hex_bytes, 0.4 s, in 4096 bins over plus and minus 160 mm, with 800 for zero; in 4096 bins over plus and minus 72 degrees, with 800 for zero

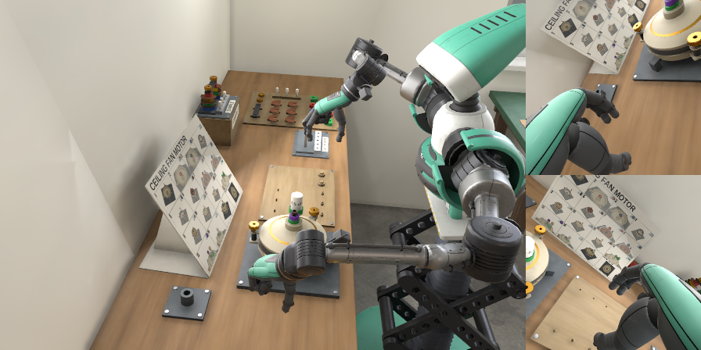R 195 667 1312, -1 100 -1, -100 -1 9, 65, tips 15 7 124, 24 87 125, 6 87 125, -10 41 66, -21 39 60. L 49 774 787, 1 100 -1, 62 -1 -78, 52, tips 15 -13 124, 23 -80 125, 6 -80 125, -10 -40 66, -21 -39 59. Base. Camera 926, 2 52 85, 100 -3 0

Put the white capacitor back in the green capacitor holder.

68F7807F2800800800524800800800800800800800800800800800800800800800800800800800800800758800800800800800800800800800800800800800800800800800800
